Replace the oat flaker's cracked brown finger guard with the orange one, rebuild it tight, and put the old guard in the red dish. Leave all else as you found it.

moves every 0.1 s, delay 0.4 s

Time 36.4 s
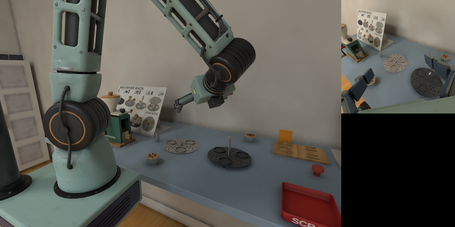C515 R519537404491548587597483519138e460444348

hold
B500501500
B498504500
B497508500
B495511500
B494515500
B492519500
B491522500
B490525500
B489527500
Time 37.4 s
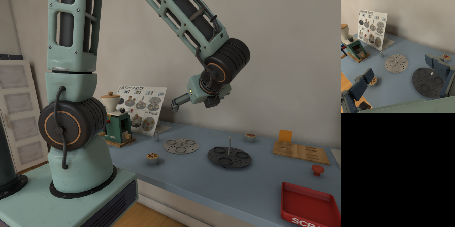C515 R515537404491548587597483519138e457444348

B488530500
B487533500
B486535499
B485536499
B484537500
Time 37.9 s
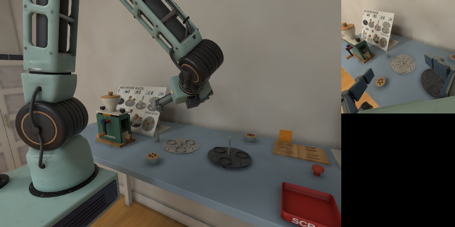C515 R502537405491548587597483519138e443444350

B485537500
B484538500
B484538500
B485537500
B485537500
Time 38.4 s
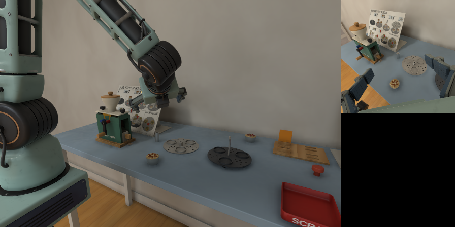C515 R481537407491548587597483519138e423444351

B485536500
B486534500
B487533500
B488531500
B488528499
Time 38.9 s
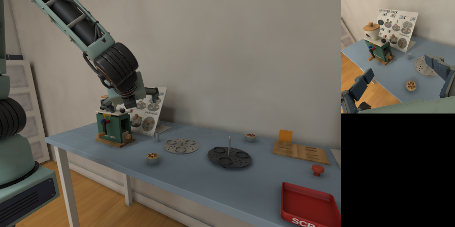C515 R459537409491548587597483519138e400444354

B489525499
B491522500
B493518500
B494515500
B495512500
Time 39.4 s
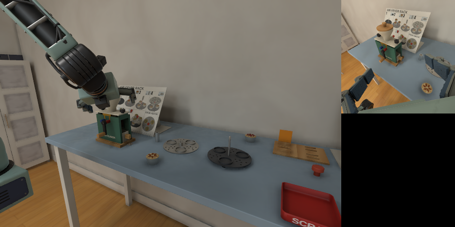C515 R440537411491548587597483519138e382444355

B497509500
B498504500
hold
hold
hold
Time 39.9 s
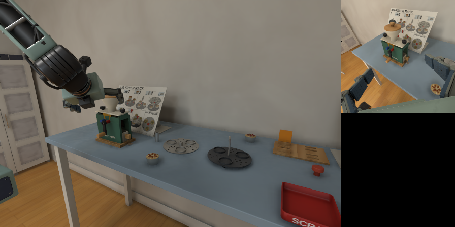C515 R430537411491548587597483519138e371444356

hold
R498500504498498500497
R495500511495495501488
R490499521491491502500
R485498529487487502484
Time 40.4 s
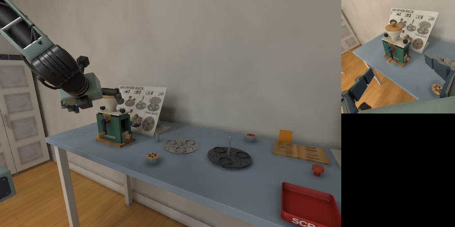C515 R429537412491548587597483519138e370444356

R480494537484484501500
R476489541483483499483
R474485541484483497500
R473483540485484496483
R474483538486485494500
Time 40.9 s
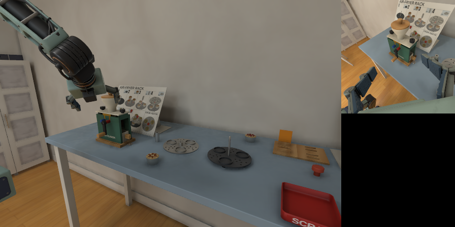C515 R425537419479559578594489533120e368444358

R474483537487486492483
R473483539487486490500
R475485540486488488482
R477490543485488485500
R479497543485489483481
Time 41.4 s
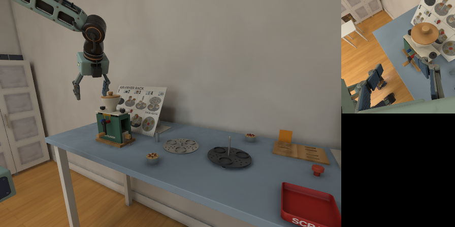C515 R411529441464580548578498562092e366444363

R484506543485491481500
R490515543485493479483
R497525540486496478500
R502532537487497479491
R511532528490499484500
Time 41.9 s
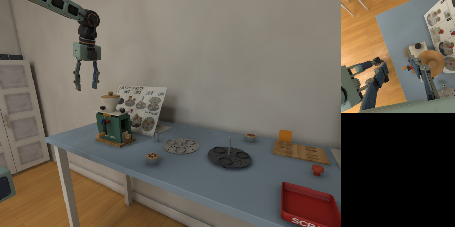C515 R397522463480597515560500580063e371446375

R518528519493500489500
R519520510497500494500
R514510504
R508503500
R503501500
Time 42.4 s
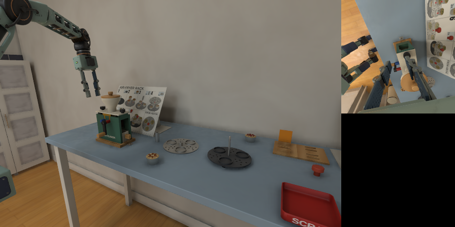C515 R395535484517598489553500585042e375459404

hold
hold
R501505500e505501500
R501512500500499500496
R502519500
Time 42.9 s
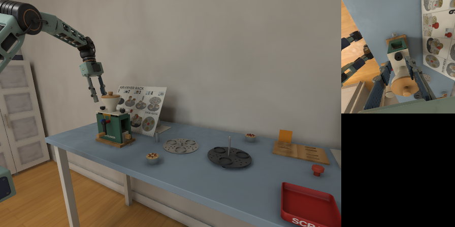C515 R401541487522597486553500585042e376463410

R502523500500500500493
R502520500
R501514500
R499506500
R499501500500500500483
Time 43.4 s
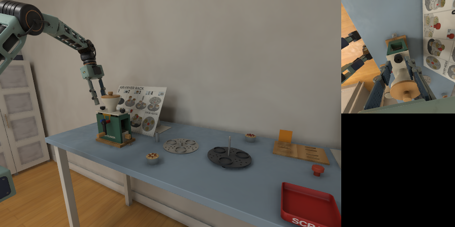C515 R402546487522597487553500585037e378464410

hold
hold
hold
hold
hold
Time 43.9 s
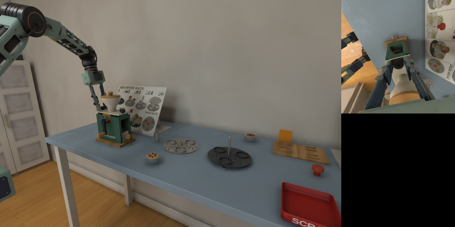C515 R402552487522597486553500585029e378465411

R500500500500496501500
R499500499500475501500
R499500498500453500500
R500500497500442500500
R500500497500446500504e507484468
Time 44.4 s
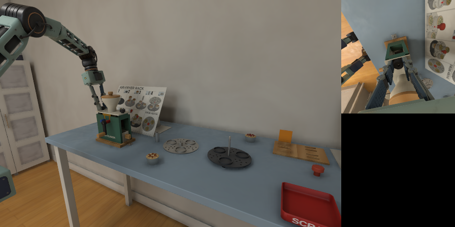C515 R402552487522597486553500585026e378465411

R500500498500466500500
R500500499500491500510
R500500501499522500507
R500501503499547500500
R500501504499558500500
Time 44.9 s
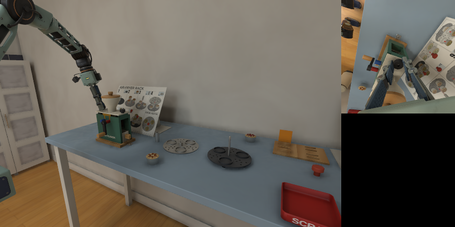C515 R402552486525597506478500597026e380457398

R501500503499558500500
R502501502500558500500e504524530
R502501502500559500500
R503501501500559500500
R503501501499555500494
